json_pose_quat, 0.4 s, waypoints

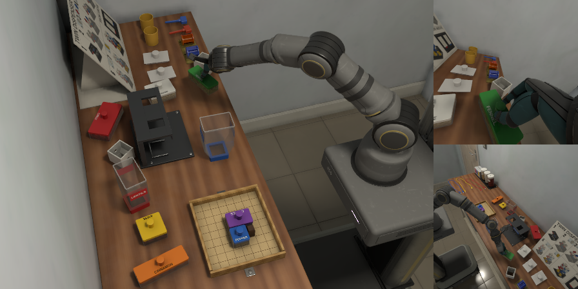R 415 -490 955, 37 -24 -90, -54 -84 0, 6, tips 13 25 104, 13 49 105, 6 37 56. Base. Camera 696 618 1962, -18 -62 -77, -96 28 -1
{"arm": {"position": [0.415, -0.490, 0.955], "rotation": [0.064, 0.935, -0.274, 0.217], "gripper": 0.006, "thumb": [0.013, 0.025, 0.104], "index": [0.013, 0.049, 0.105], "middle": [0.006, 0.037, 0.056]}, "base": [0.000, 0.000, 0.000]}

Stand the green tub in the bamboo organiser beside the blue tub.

{"arm": {"position": [0.421, -0.454, 1.060], "rotation": [0.056, 0.944, -0.239, 0.220], "gripper": 0.000, "thumb": [0.014, 0.030, 0.103], "index": [0.014, 0.043, 0.103], "middle": [0.006, 0.037, 0.055]}}
